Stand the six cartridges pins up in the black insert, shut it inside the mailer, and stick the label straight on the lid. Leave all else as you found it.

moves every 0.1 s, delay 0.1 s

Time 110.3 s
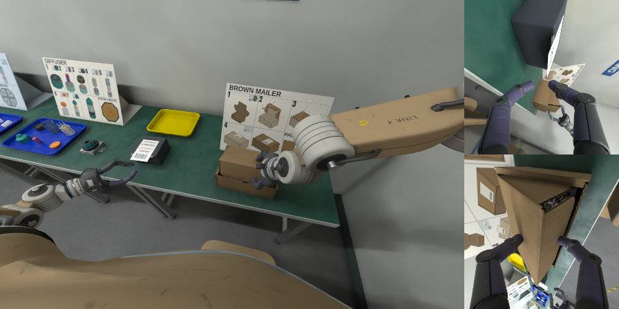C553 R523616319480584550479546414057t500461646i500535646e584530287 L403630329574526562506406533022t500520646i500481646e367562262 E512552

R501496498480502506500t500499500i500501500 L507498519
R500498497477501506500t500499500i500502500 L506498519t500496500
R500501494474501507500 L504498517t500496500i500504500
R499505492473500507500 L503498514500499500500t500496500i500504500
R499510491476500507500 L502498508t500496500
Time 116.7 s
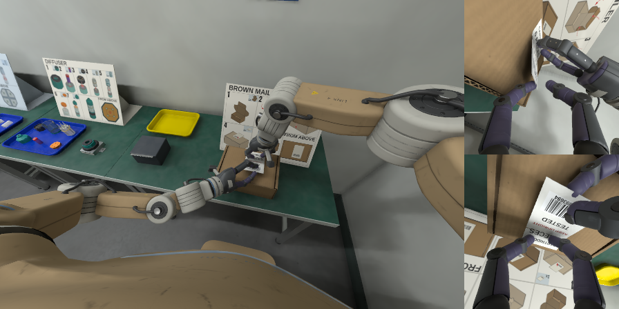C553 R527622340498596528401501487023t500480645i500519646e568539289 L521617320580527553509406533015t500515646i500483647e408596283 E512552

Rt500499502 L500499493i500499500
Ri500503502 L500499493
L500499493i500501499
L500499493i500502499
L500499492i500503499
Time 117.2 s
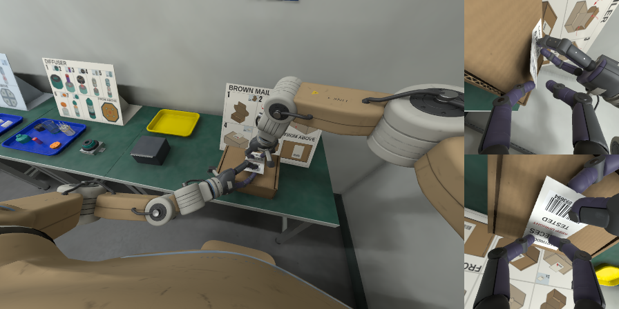C553 R527622340498596528401501487022t500480646i500519646e568539288 L520617319580526554509406533017t500515646i500482647e407596282 E512552

Ri500504501 L500499492i500503499
Rt500498501 L499499493i500503499
L499498497
R500507497 L500498497
L500499497
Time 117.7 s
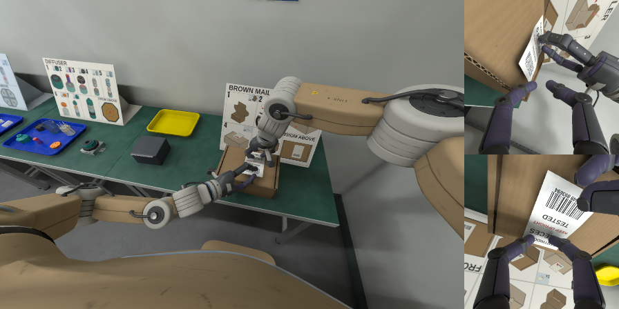C553 R527622340498596528401501487022t500480646i500519646e568539289 L520617317580527553509406533014t500515646i500485646e407596281 E512552

Rt500497502i500505502 L500499497
L500499497
L500499497
L500499497
L500498497
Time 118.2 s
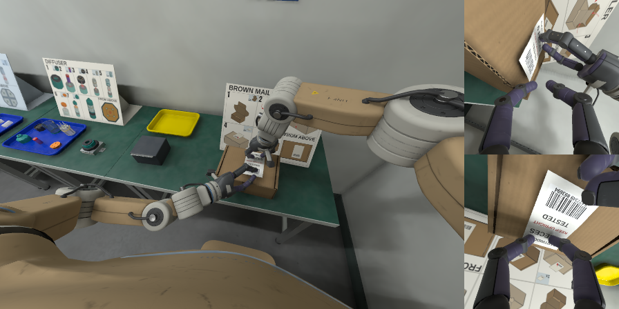C553 R527622340498596528401501487022t500480646i500519646e568539289 L520617316580527553509406533014t500515646i500485646e407597280 E512552

hold
Rt500496502i500506502
hold
hold
R500501497t500494502i500508502 L493499491500501500500
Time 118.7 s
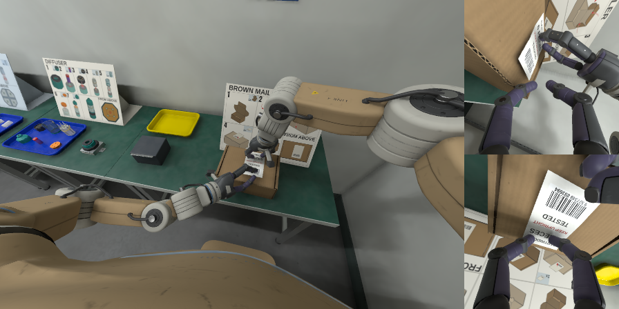C553 R527622340498596528401501487023t500480646i500519647e568539289 L519617315580527553509406533014t500515646i500485646e407597280 E512552

R500495496t500493502 L484498485500502500500
R498491488i500507501 L470497490500506500500
R496490479t500498499i500501499 L460495499501509500500
R494495474t500503499i500496499 L453494506500511500500
R495502475t500504499i500495499 L452494509500512500500
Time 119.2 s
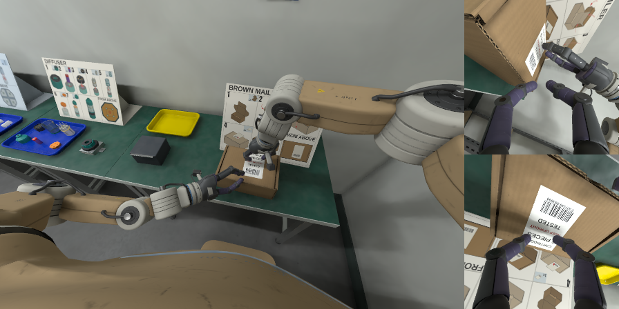C553 R525620334497596528401500487036t500474647i500526648e570538288 L506615312585527546512406532014t500515646i500485646e394589279 E512552

R497509483t500503499 L451495511500513500500
R500512493 L452495510500513500500
R501508498 L452495511500513500500
L455495510499512500500
L465495509499510500500
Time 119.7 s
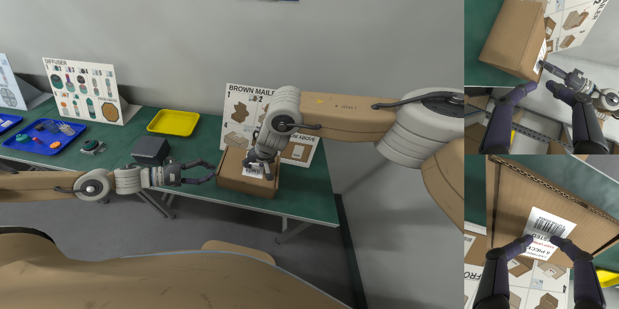C553 R524623329497596528401500487028t500478646i500522647e572540289 L482613317593526527519406528014t500515646i500485646e375566277 E512552

Rt500498501i500502500 L475496506500507500500
R501499499 L488498503
R501494497e499492500 L496498501
R499490489t500497501e500487500
R496490481t500499500e500486500
